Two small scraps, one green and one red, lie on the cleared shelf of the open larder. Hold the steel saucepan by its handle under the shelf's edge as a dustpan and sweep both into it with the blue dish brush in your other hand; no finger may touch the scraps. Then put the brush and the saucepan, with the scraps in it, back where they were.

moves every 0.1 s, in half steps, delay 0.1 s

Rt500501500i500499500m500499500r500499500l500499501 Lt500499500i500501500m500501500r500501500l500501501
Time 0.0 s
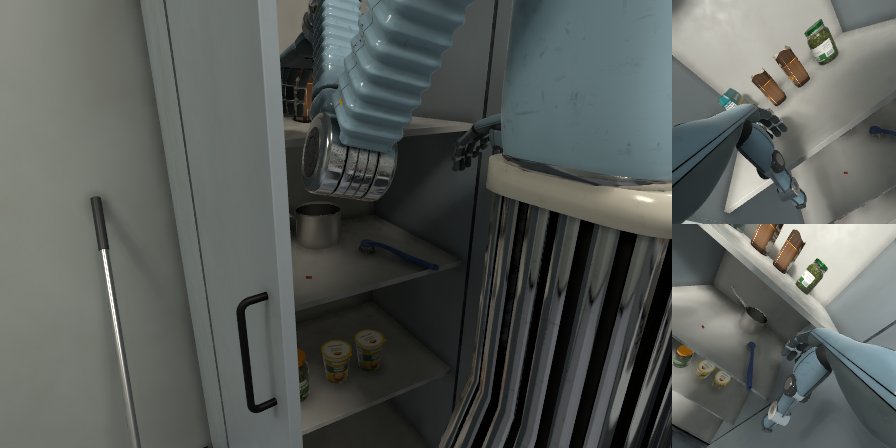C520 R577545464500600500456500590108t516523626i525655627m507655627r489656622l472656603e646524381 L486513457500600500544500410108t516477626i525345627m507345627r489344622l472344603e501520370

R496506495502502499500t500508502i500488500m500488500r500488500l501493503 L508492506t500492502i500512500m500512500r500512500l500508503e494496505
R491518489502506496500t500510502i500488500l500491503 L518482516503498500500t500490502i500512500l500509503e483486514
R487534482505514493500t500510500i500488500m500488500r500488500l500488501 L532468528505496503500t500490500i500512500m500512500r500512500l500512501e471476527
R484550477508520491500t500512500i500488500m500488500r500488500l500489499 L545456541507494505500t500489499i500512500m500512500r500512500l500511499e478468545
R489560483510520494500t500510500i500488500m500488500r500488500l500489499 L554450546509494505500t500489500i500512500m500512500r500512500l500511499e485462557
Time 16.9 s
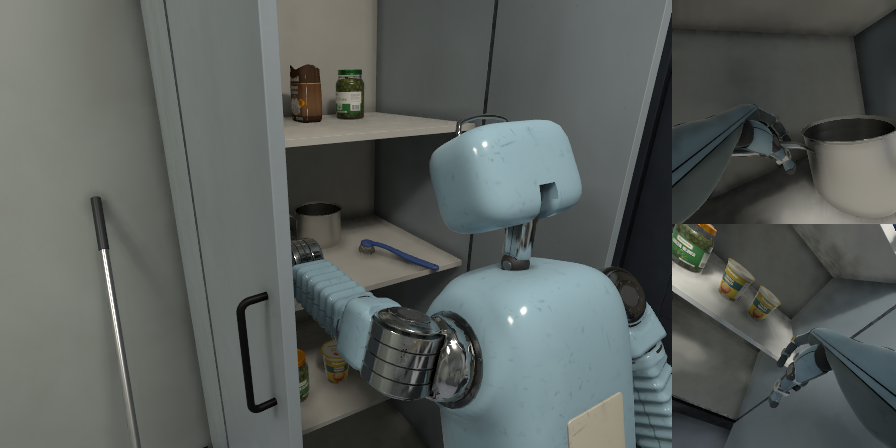C520 R575697463503599510472491596025t516552628i525619627m505567596r489620622l473630606e636652366 L458598547544579542515540410021t516435627i525397628m506397627r489397622l473385606e478582429

Lm500505500r500505500
Lm500505500r500505500
Lt500503499m500505500r500505500
Lt500494501i500502500m500499500r500502500
Lt501488498i500503499m500498499
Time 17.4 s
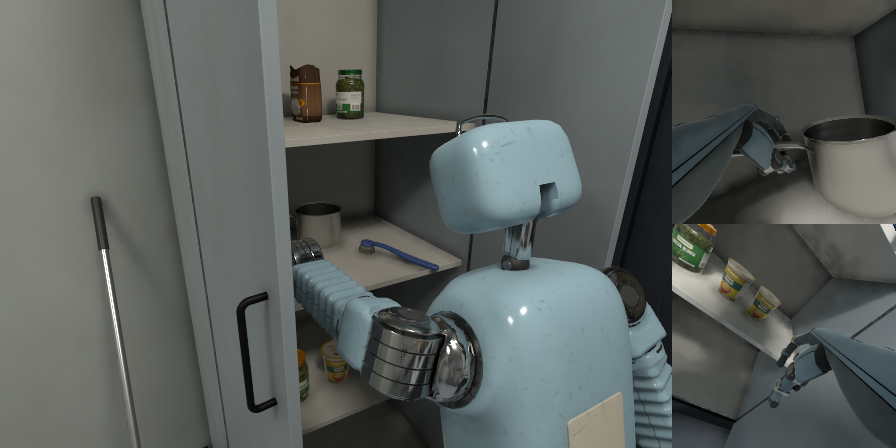C520 R575697463503599510472491596025t516552628i525619627m505567596r489620622l473630606e636652366 L458598547544579542515540410018t516435627i525395628m506405627r489405622l473385606e478582429

hold
hold
Lt500497499i500502500m500501500
Lt500498500
Lt500497500i499503500l500501500
Lt500496499m500502500r500501500
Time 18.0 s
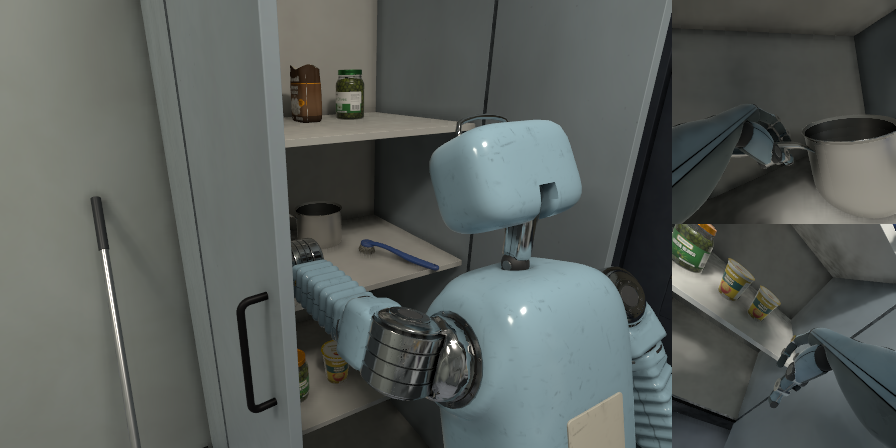C520 R575697463503599510472491596025t516552628i525619627m505567596r489620622l473630606e636652366 L458598547544579542515540410005t517422625i525398627m506403626r489404622l473385606e478582429

Lt500496499i499503499
Lt500496499i500503499
Lt500496499m500501500
L498494499t500495499i500504499m500501500r500501500
L499480497t500495498
L496466498t501494498i499505499m500501500
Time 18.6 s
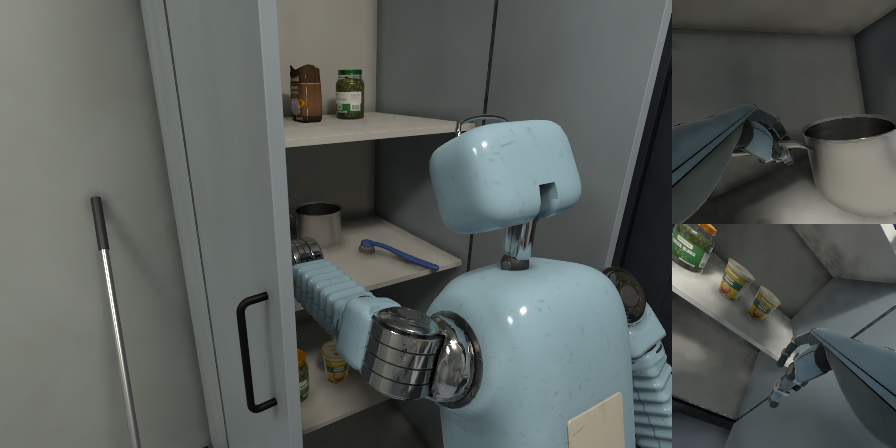C520 R575697463503599510472491596025t516552628i525619627m505567596r489620622l473630606e636652366 L458598547543580542515540409001t516420625i524400627m506406626r489406622l473385606e478582429

L493464496500494500500m500501500e489532494
L509476491501490498500t501494498e481592481
L531486489502490496500t500493497i500506498e481596476
L533490488502490496500m500501500
L534486482502486496500t501493497l500501500
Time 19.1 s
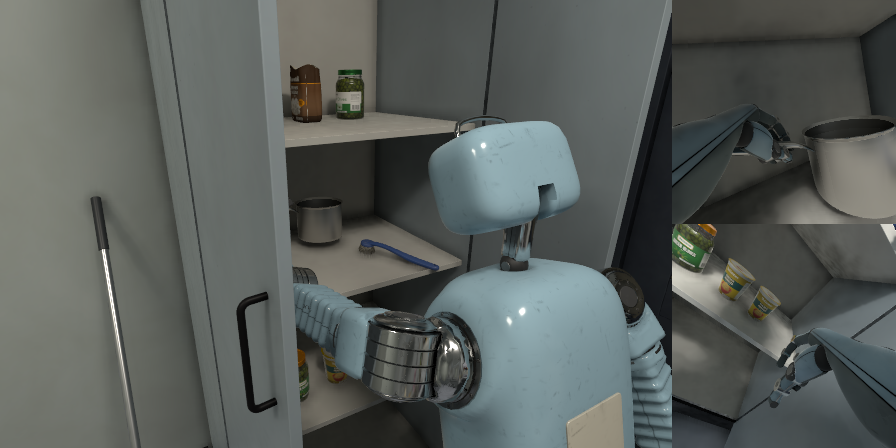C520 R575697463503599510472491596025t516552628i525619627m505567596r489620622l473630606e636652366 L460593545539580545521539410000t517418625i524400627m506407626r489406622l473385606e475595426

L546486468502476496500t501493497i499507497m500502499
L555484454502470496500i499507498
L554478443502468496500t501492497
L544474433502470496500i499507498l500501501
L530474428502472496500t501491496i499508497
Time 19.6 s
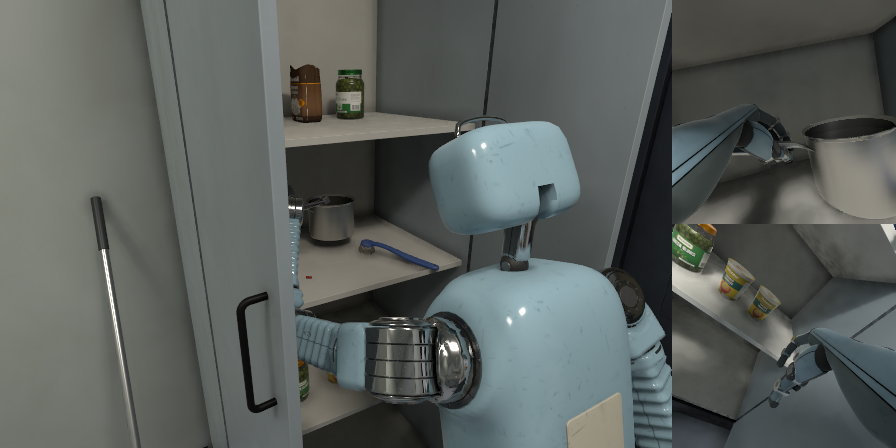C520 R575697463503599510472491596025t516552628i525619627m505567596r489620622l473630606e636652366 L472590535527580553543540419000t517417624i524401627m506407626r489406622l473386606e474613419

L520476436502478496500m500502499
L511480452501484498500
L504486471499492497500
L502492488499498497500
L500494496501500498500
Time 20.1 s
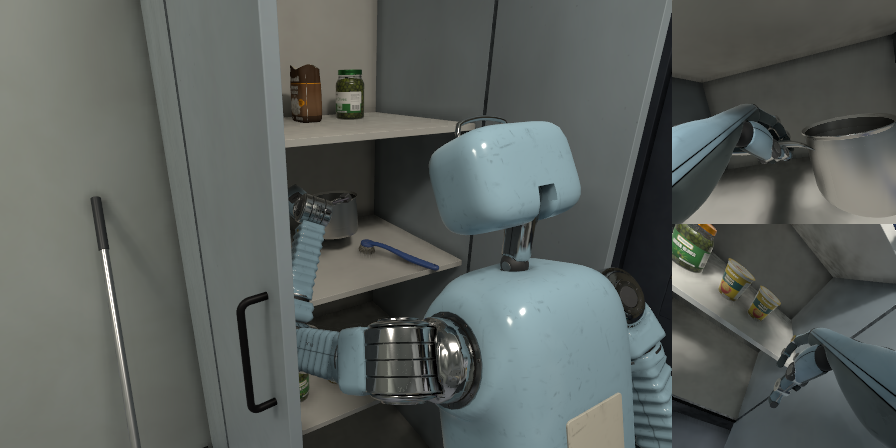C520 R575697463503599510472491596025t516552628i525619627m505567596r489620622l473630606e636652366 L476586522518580558556540427000t517415624i524402627m506407626r489406622l473387607e476620417

hold
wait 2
L500496500
hold
L503496499
hold
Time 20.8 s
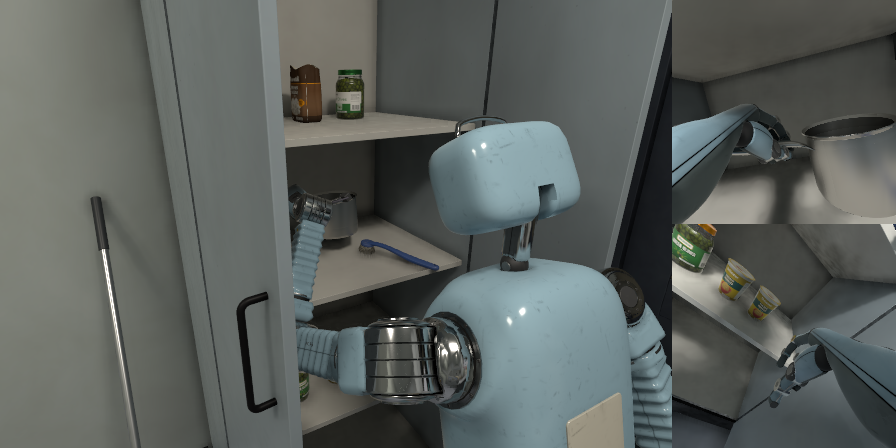C520 R575697463503599510472491596025t516552628i525619627m505567596r489620622l473630606e636652366 L476586522518580557556540427000t517415623i524402627m506407626r489406622l473387607e476620417

hold
hold
R500498500
R500494500e492496494 L500498500
R500488500502500501500e486490488
R499482497e485486485 L499498497e506494489
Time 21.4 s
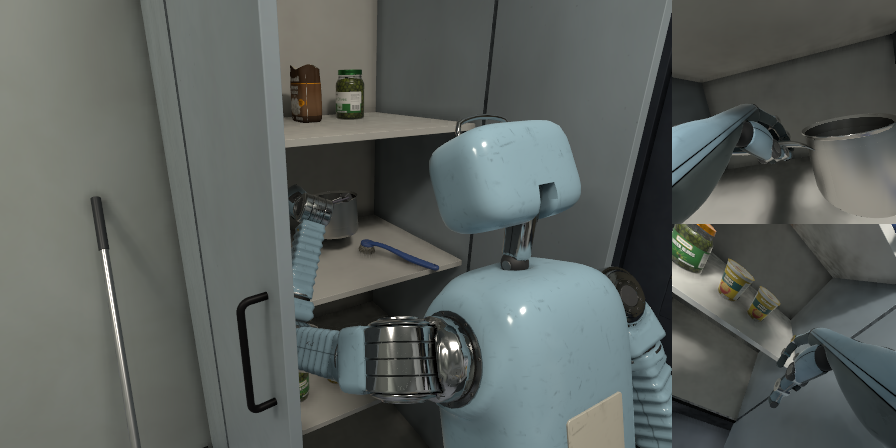C520 R575696463503599510472491596025t516552628i525619627m505567596r489620622l473630606e635652366 L476586522518580557556540427000t517415623i524402627m506407626r489406622l473387607e476620417

R501478498e486484488 Le506492488
R500474500e488480492 Le508490484
R500470500e488476494 L501498498e509486482
R500468500e488474492 Le510482480
R501464498e488470492 Le511480479
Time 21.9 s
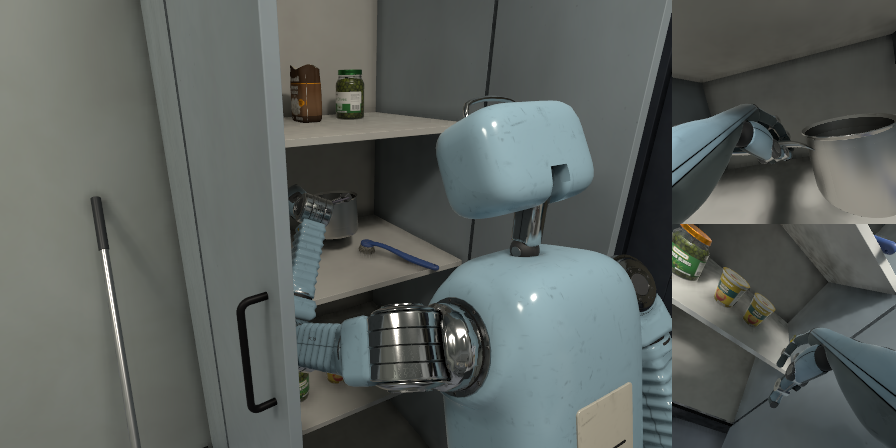C520 R575689463503599511472490596025t516552628i525619627m505567596r489620622l473630606e632647363 L476586522518580557556540427000t517415623i524402627m506407626r489406622l473387607e477617413

R501460498e490468493 Le511478479
R500460500e490466493 Le511478479
R500458500e490466493 Le514476478
R501456498e490464493 Le514476478
R501456498e492464494 Le513474480
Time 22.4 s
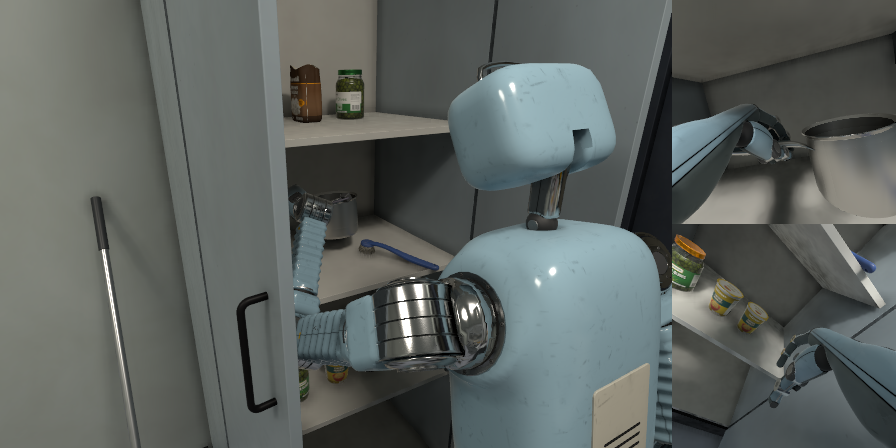C520 R575678463503599511472490596025t516552628i525619627m505567596r489620622l473630606e629638361 L476586522518580557556540427000t517415623i524402627m506407626r489406622l473387607e480610407

R500458500e491464495 Le513474480
R500458500e491464495 Le512472481
R501460498e492464494 Le512472481
R501462498e492464494 Le513472484
R501464498e491464495 L499496497e513472484
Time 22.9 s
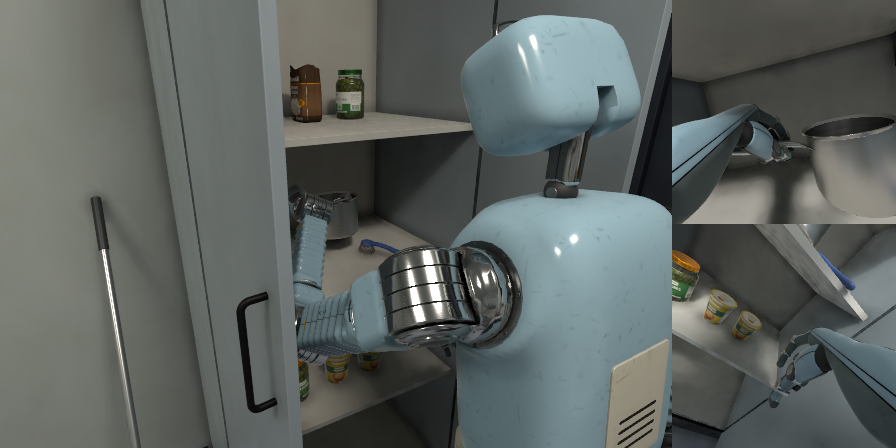C520 R575667463503599511472491596025t516552628i525619627m505567596r489620622l473630606e627628360 L476586522518580557556540427000t517415623i524402627m506407626r489406622l473387607e484603402

R501466498e493468496 Le512474486
R501470498e493472496 L501496498e510478489
R500476500e493478496 Le509482491
R500480500e493482496 L501494498e506486492
R500482500e493486496 Le505490494
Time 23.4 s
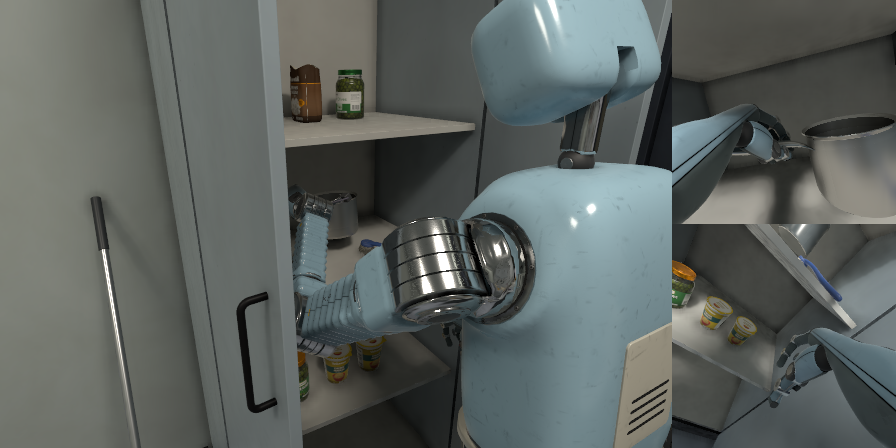C520 R575659463503599511472491596025t516552628i525619627m505567596r489620622l473630606e625620358 L476586522518580557556540427000t517415623i524402627m506407626r489406622l473387607e486596399

R501488498e493490496 L501494498
R501494498e493494496
L501494498
hold
hold
L515492485504500497500
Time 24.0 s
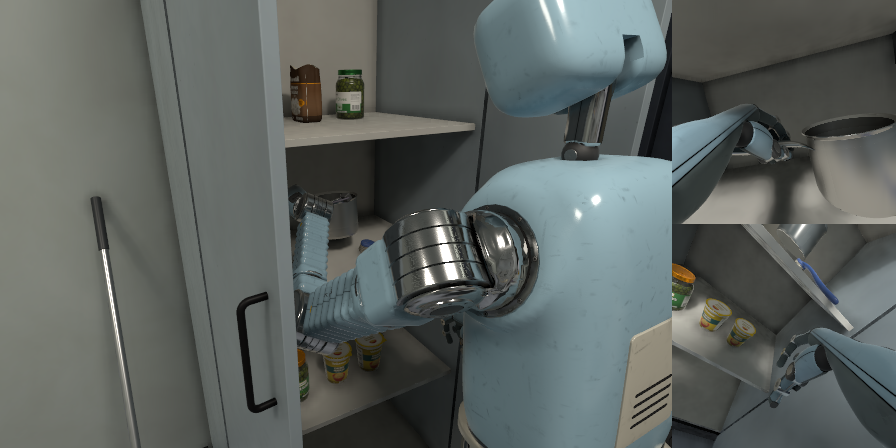C520 R575657463503599511472491596025t516552628i525619627m505567596r489620622l473630606e623618357 L476586522518580557556540427000t517415623i524402627m506407626r489406622l473387607e487594398

L533490472
L552490457503502499500
L564488445504504502500
L572490438504504502500
L576490436504506500500e520536465
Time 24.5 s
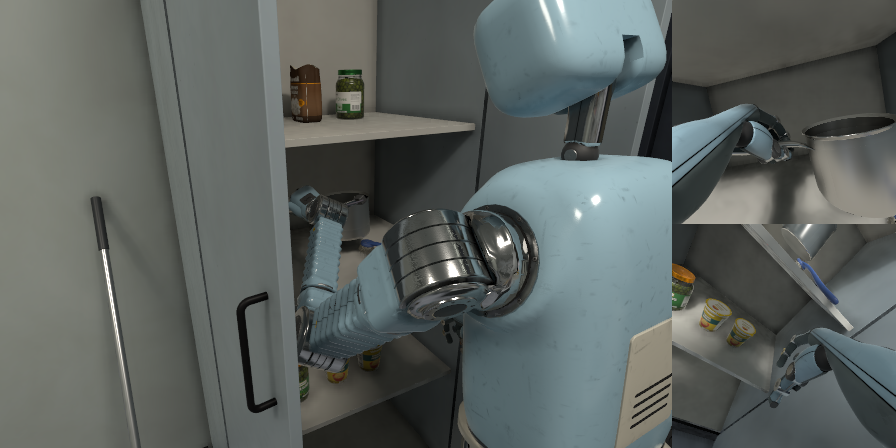C520 R575657463503599511472491596025t516552628i525619627m505567596r489620622l473630606e623618357 L486585514518579559555541427000t517415623i524402627m506407626r489406622l473387607e491601393

L576494436504506500500
L574498435502504501500
L576500436502504501500e516526465
L578502437503506499500e502518465
L576504436503506499500e513522466
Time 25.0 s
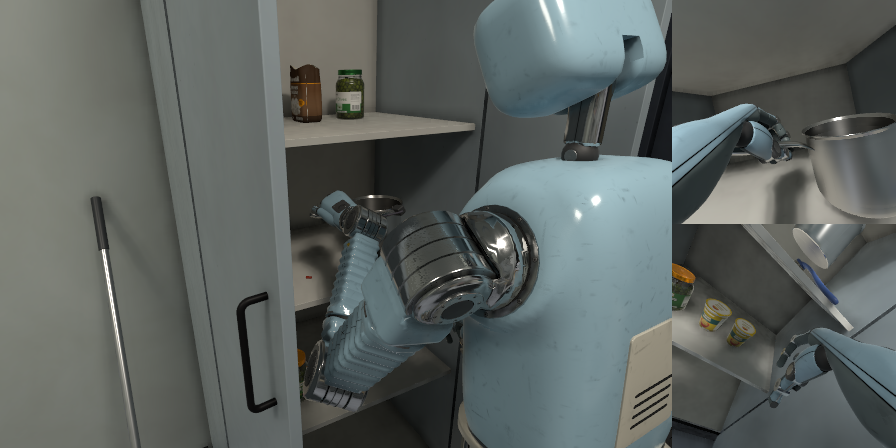C520 R575657463503599511472491596025t516552628i525619627m505567596r489620622l473630606e623618357 L506584496518578560551545427000t517415623i524403627m506407626r489406622l473387607e497611383

L576502436502504501500e513518471
L578502437504504502500e507514474
L576502436504506500500e518516473
L574504435503506499500e516514477
L576502436502504501500e512508486
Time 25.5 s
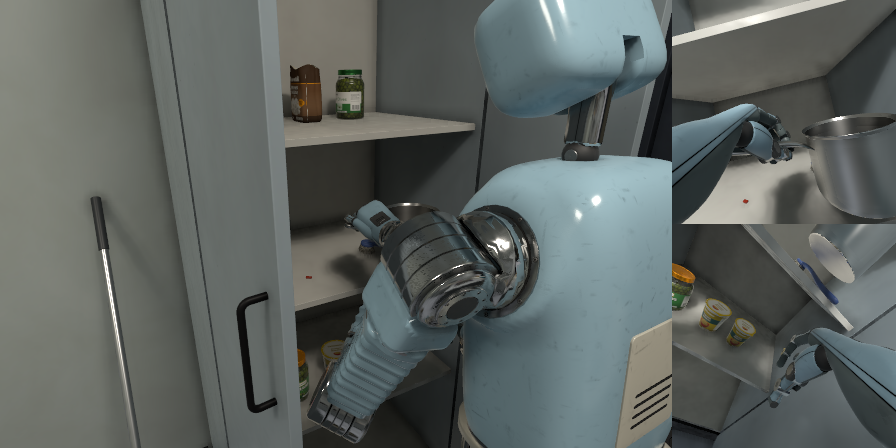C520 R575657463503599511472491596025t516552628i525619627m505567596r489620622l473630606e623618357 L527585479518577561548548426000t517415623i524403627m506407626r489406622l473387607e500616374

L575504437502504501500e522510484
L571502442503504499500
L553500453503504499500
L537500467
L520500483
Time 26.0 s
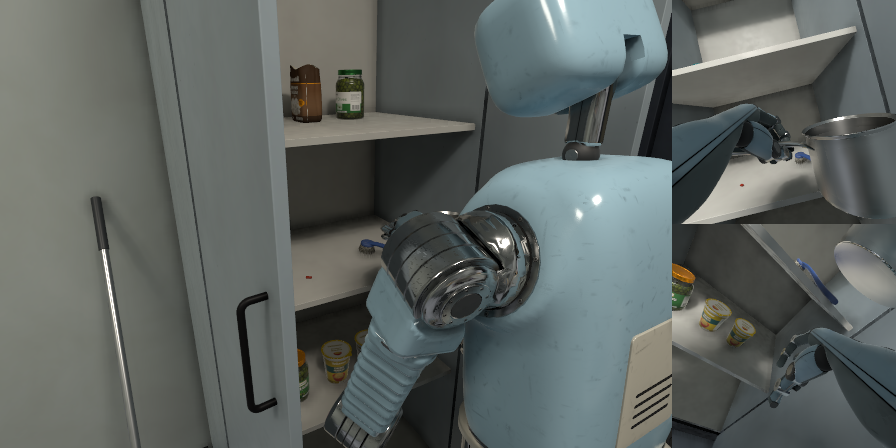C520 R575657463503599511472491596025t516552628i525619627m505567596r489620622l473630606e623617357 L545586464519576562545550426000t517415623i524403627m506407626r489406622l473387607e507619369

L507498495501502498500
hold
hold
hold
hold
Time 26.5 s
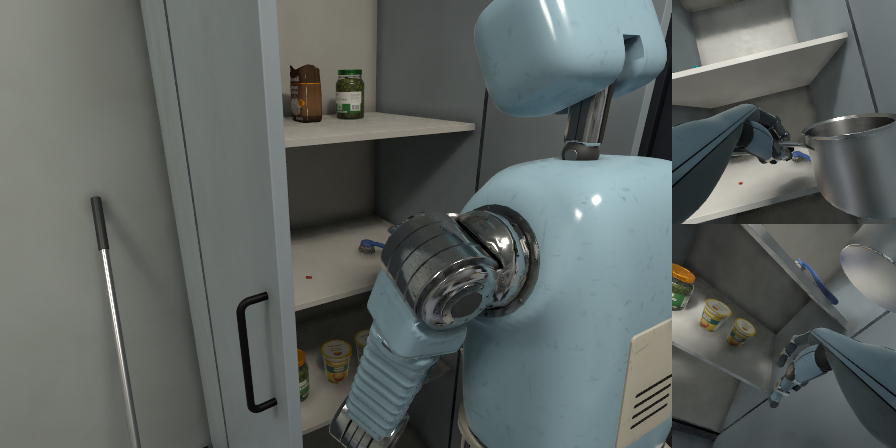C520 R575657463503599511472491596025t516552628i525619627m505567596r489620622l473630606e623617357 L547586462519576562544550425000t517415623i524403627m506407626r489406622l473387607e509620368

L499498497501500498500
hold
hold
L500498500
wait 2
L489510487499494497500
L474524476497488496500e495508470
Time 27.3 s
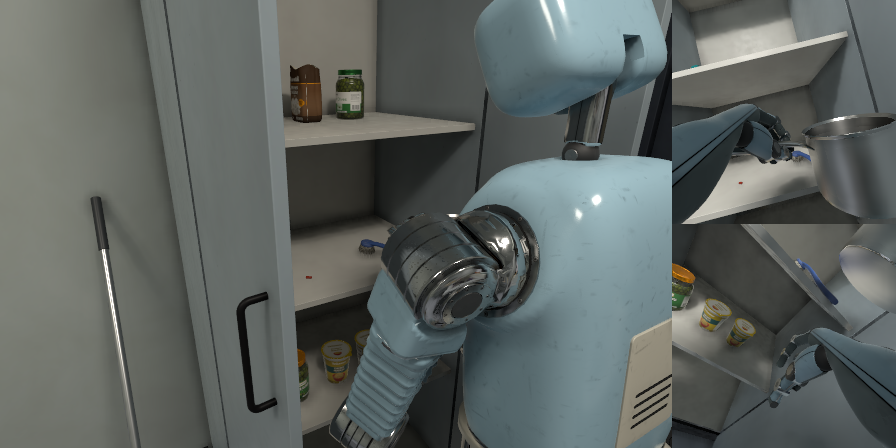C520 R575657463503599511472491596025t516552628i525619627m505567596r489620622l473630606e623617357 L547587462519576562544550425000t517415623i524403627m506407626r489406622l473387607e509620368

L463540463495484497500e491510452
L453550456493480496500e495510436
L448556453493478496500e494508429
L447556455493480496500e489504429
L450552458495482497500e484498431
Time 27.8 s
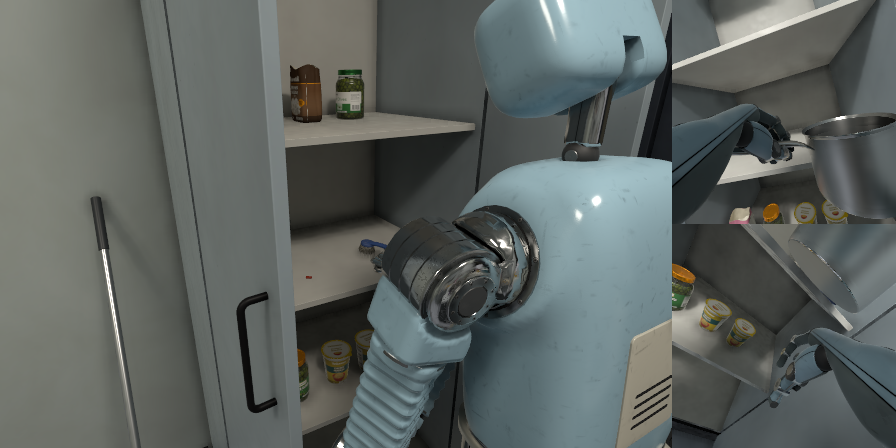C520 R575657463503599511472491596025t516552628i525619627m505567596r489620622l473630606e623618357 L535600451510580559557544431000t517415623i524403626m506407626r489406622l473387607e507622354

L454546463496486498500
Re527502518 L473528477
Re555502537 L491508491501498498500
Re567500548 L500496500501498498500
R500500500e566496555
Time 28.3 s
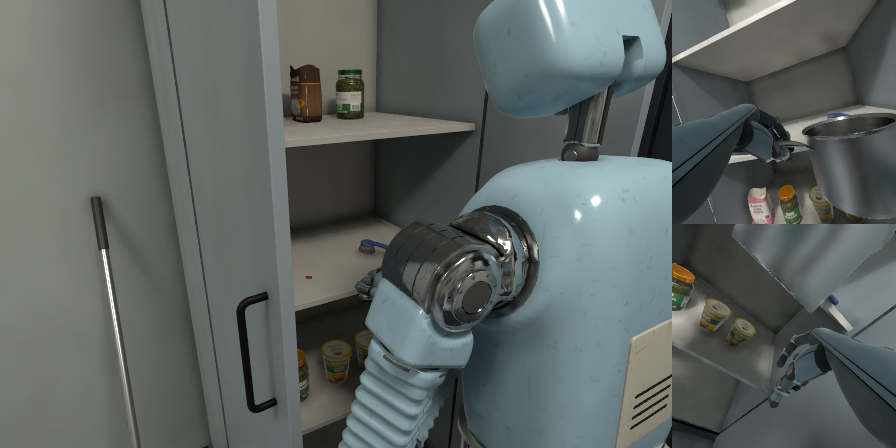C520 R575657463503599511472491596025t516552628i525619627m505567596r489620622l473630606e629618361 L527609444506582557563542434000t517415623i524403626m506407626r489406622l473387607e503621341

Re564492560
Re560488563
R498496499499504502500e534494547 L489510490501498498500
R491490500498510504500e496504516 L469530477501494498500
R482480500498518508500 L456540468501492498500
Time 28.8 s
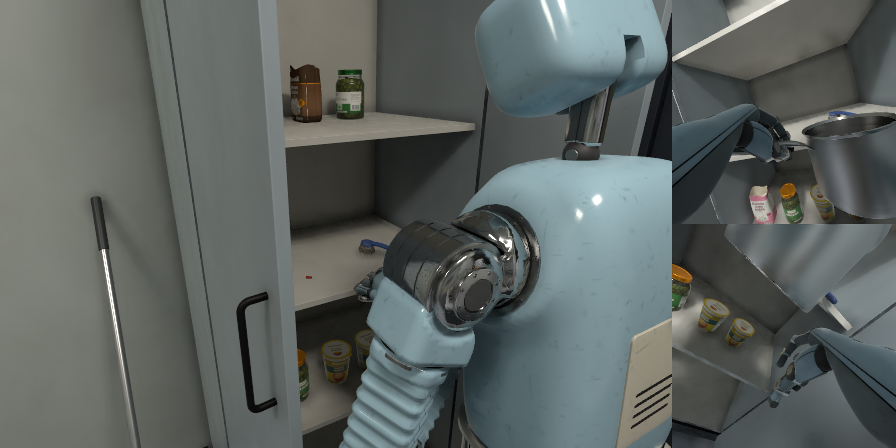C520 R575657463502599510475490596025t516552628i525619627m505567596r489620622l473630606e644616375 L525611443505582557564541435000t517415623i524403626m506407626r489406622l473387607e503621340

R475474501498524512500e448520491 L453542465501494498500
R474468502498528512500e445520503 L457544466500494500500
R471464503498532512500e443520511 L456542468500492500500
R469456504502534510500e441518523 L456542468501492498500
R467450503505534507500e440518537 L456542468501494498500
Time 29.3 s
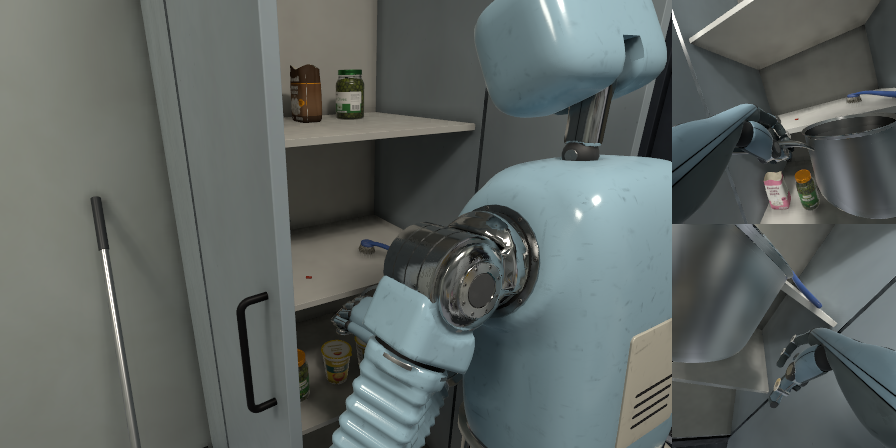C520 R567648464493599509501491600025t516552628i525619627m505567596r489620622l473630606e631621375 L512623434501583556568541439000t517415623i524403626m506407626r489406622l473387607e495616325

R465442507510532503500e439516552 L453540469501492498500
R465432511513530500500e436512566 L452538471500490500500
R467422517518528496500e429506567 L451528481500486500500
R469416525521524490500t499500500e421502558 L447512498500480500500
R470416536520516488500 L445502506500476500500
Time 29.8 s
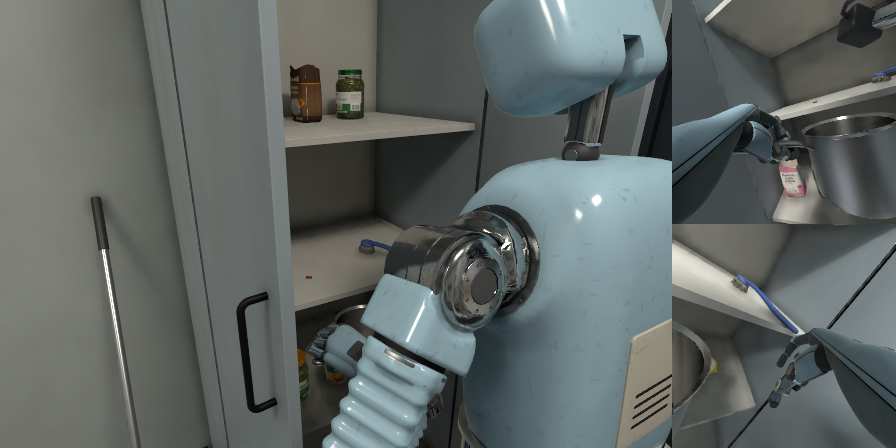C520 R558630467497597524530478593025t516552628i525619627m505567596r489620622l473630606e614624389 L499633428495583555574541446000t517415623i524403626m506407626r489406622l473387607e490610316

R474420545519512490500 L448496509502476501500
R480428557514508494500 L453496507501478503500e508512524
R480436569509506500500 L461496507502480501500e505510525
R481448580501506507500 L473496504502486501500
R485460587494504515500e463470580
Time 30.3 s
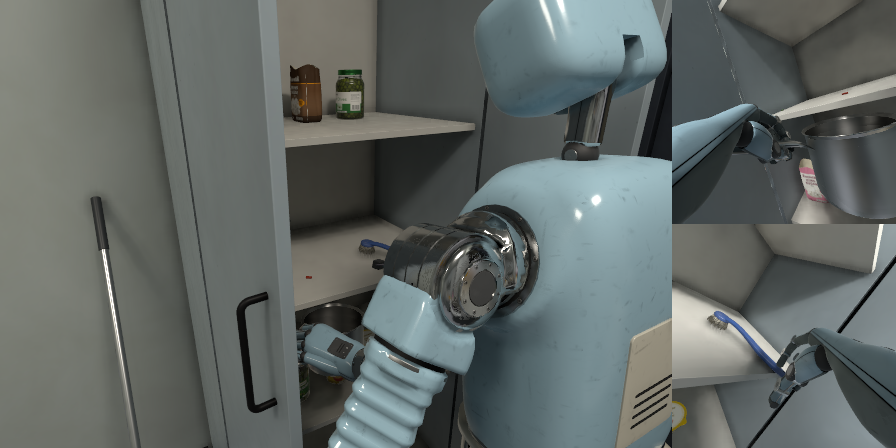C520 R552610484505593536538465586025t516551628i525619627m505567596r489620622l473630606e596621405 L485634430483583553582541461000t517415623i524403626m506407626r489406622l473387607e492613322

R489474587486504522500e473466587
R493484584483506525500e466464570
R493490575480508526500e461464550
R492496563480508526500e464464540
R495500549483506520500e475470535
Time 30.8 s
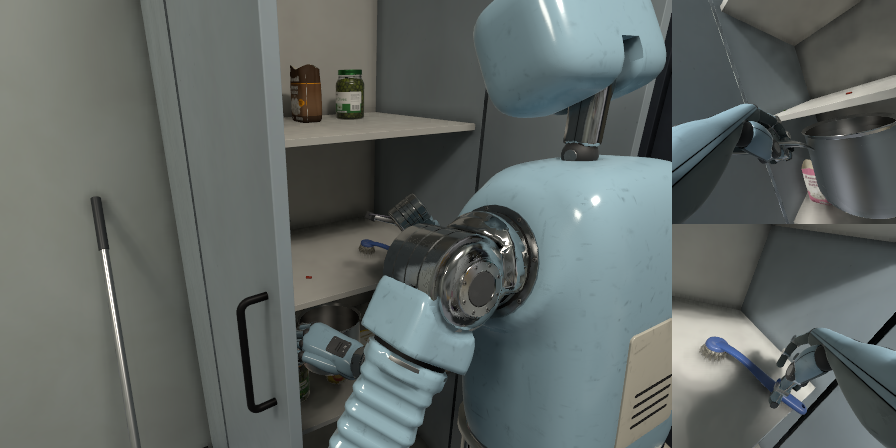C520 R548605505487597521548488587025t516551628i525619627m505567596r489620622l473630606e585612423 L484633430481583552583542462000t517415623i524403626m506407626r489406622l473387607e493614322

R498502535487504516500e489480530
R499502520493502510500e499488520 L500498500
R501500507e503496508
hold
hold
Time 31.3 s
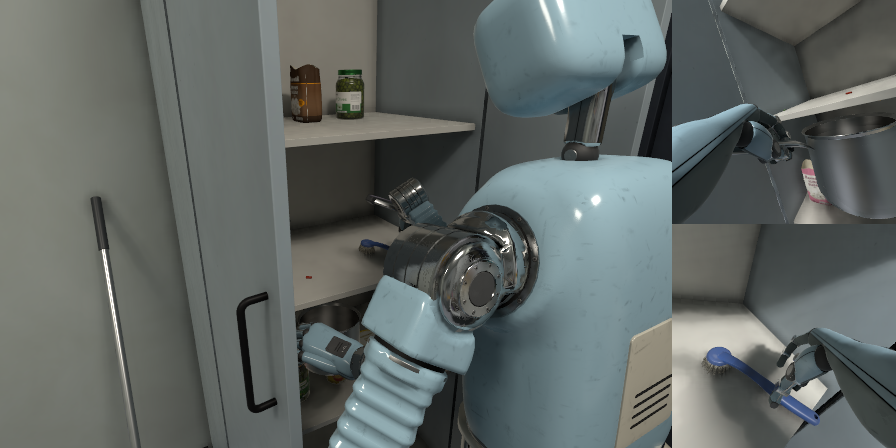C520 R547605511478597513551500586025t516551628i525619627m505567596r489620622l473630606e581607430 L484634430481583552583542462000t517415623i524403626m506407626r489406622l473387607e493614323

R500502500
R501512498502502501500
R501524498
R501528498
R501528498
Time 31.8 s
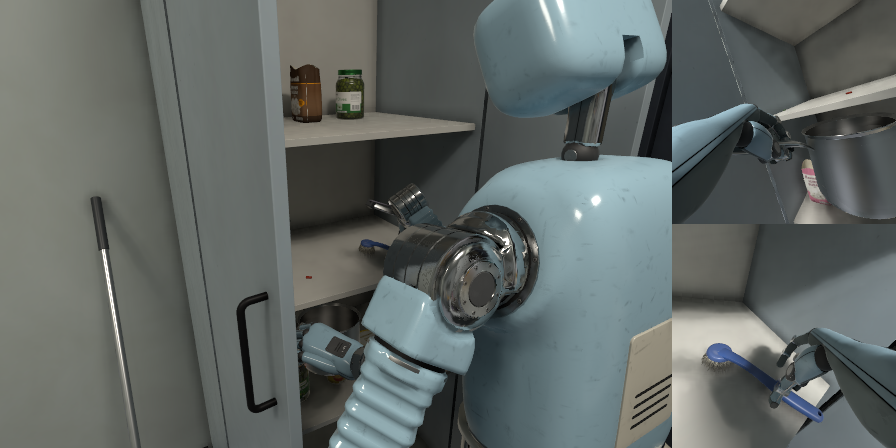C520 R547609511478597514552500586025t516551628i525619627m505567596r489620622l473630606e582608429 L484633430481583552583542462000t517415623i524403626m506407626r489406622l473387607e493614323

R501524498
R501522498
R501518498
R501516498
R500510500
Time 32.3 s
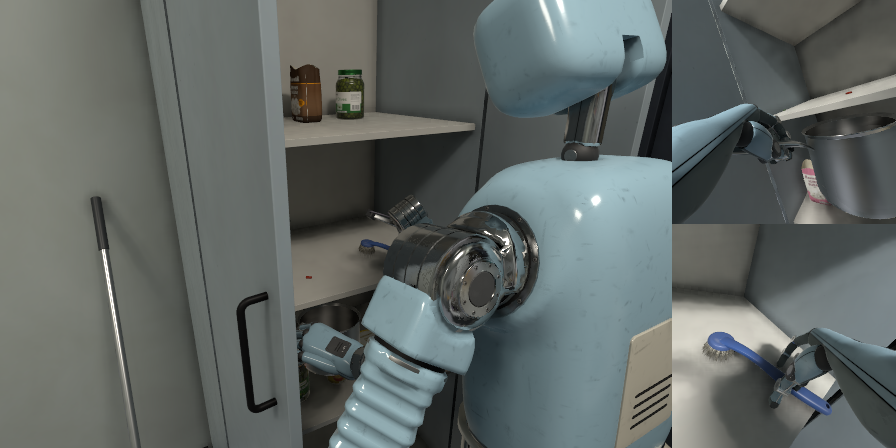C520 R547615511478597514552500586025t516551628i525619627m505567596r489620622l473630606e583610426 L484633430481583552583542462000t517415623i524403626m506407626r489406622l473387607e493614323

R500504500
hold
Rm499500499
Rt500506500i500494500m499500500r500494500
Rt500502501i501493499r499493499
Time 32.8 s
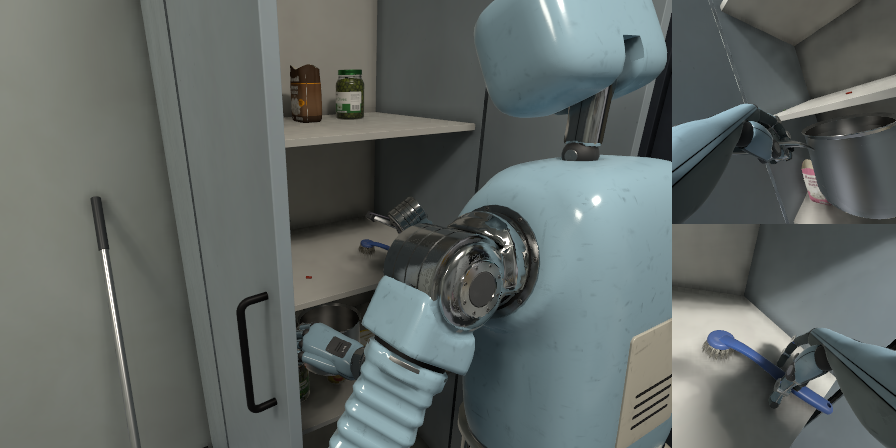C520 R547615511478597514552500586025t516551628i525619627m505567595r489620622l473630606e583610425 L484633430481583552583542462000t517415623i524403626m506407626r489406622l473387607e493614323

Rt501512500i501493499m501500501r499493499
Rt501512500i501493499r500494500
Rt502512500i501494500m501500503
Rt502512499i500495500m501501503r500495501
Rt501512498i500495500m500501503r500495500
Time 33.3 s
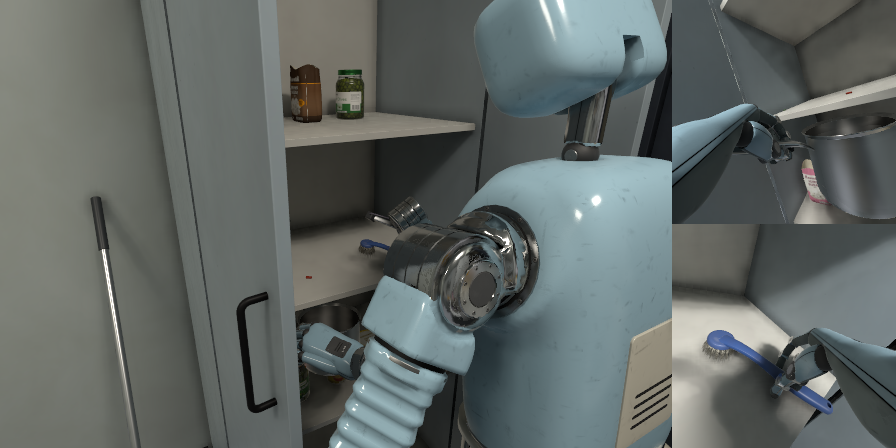C520 R547615511478597514552500586005t518566629i527608627m505566595r488610622l473630606e583610425 L484633430481583552583542462000t517415623i524403626m506407626r489406622l473387607e493614323

Rt501510498i500494500r500495500
Rt500504499m499502503r500495500
Rt500504499r500495500
hold
Rm500503503
hold
R500500500
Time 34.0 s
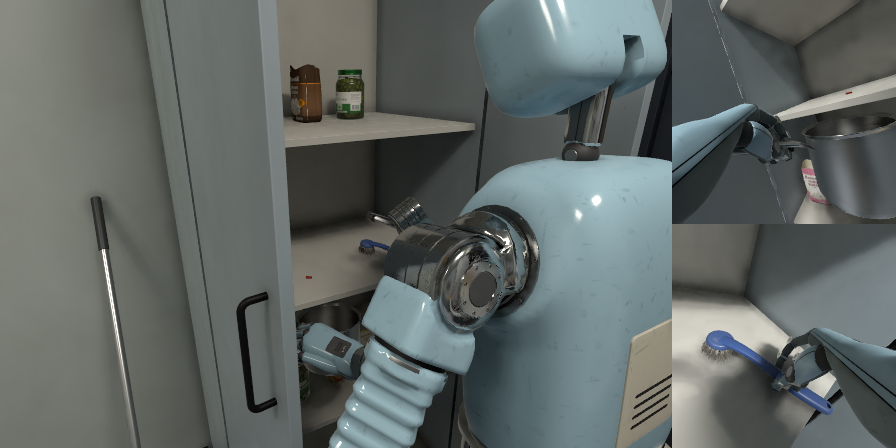C520 R547615511478597514552499585000t519573628i527606627m505567595r488606623l472630606e583610425 L484633430481583552583542462000t517415623i524403626m506407626r489406622l473387607e493614323

R498482499m500502502
R495462497500496500500
R481448493503484495500
R466446487503474490500
R456454477502468488500m501499499e496488516
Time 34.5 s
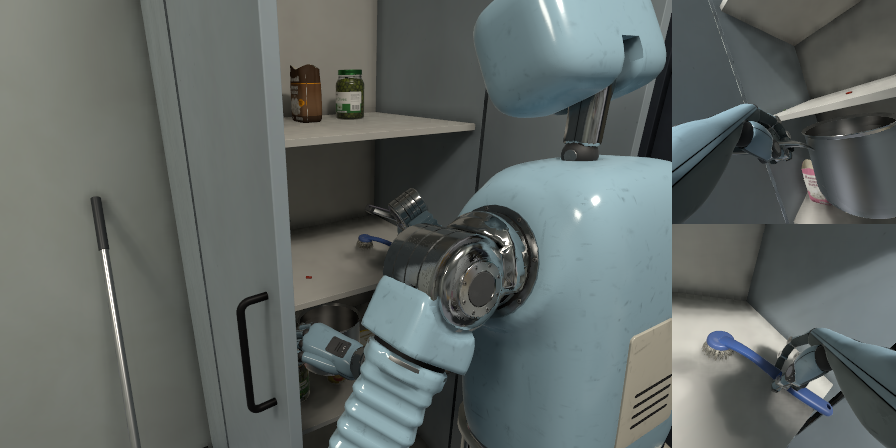C520 R545609510479597513547498588000t519573628i527606627m505568596r488605623l472630606e582609427 L484633430481583552583542462000t517415623i524403626m506407626r489406622l473387607e493614323

R445466472502466488500m501498499e499492511
R433490472505464491500m501497498
R423508476507464495500m500497499e506502501
R418516480505464498500m500498500e524496524
R417516486506462501500m499500501e533486542
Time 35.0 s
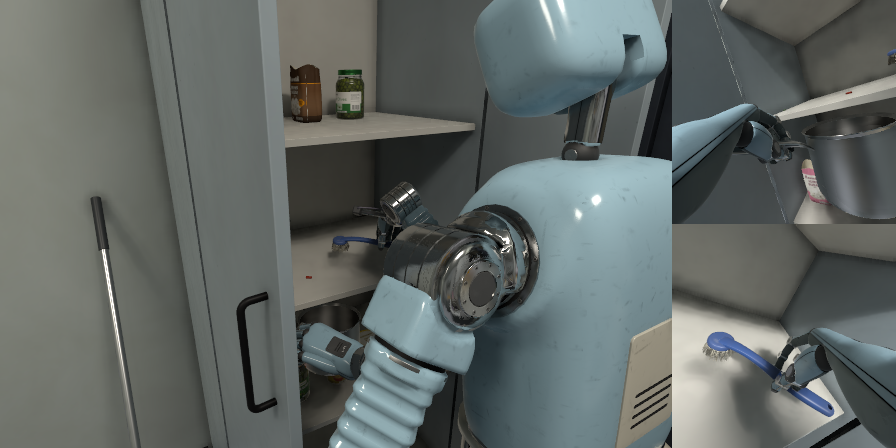C520 R528603504485598511516491598000t520572628i527606627m506565594r488604623l472630606e582607430 L484634430481583552583542462000t517415623i524403626m506407626r489406622l473387607e493614323

R419516492505462503500e531480545
R425516493504466505500e525478542
R446520495503476504500e524482533
R472526497501486503500e522488523
R489516499e514494512
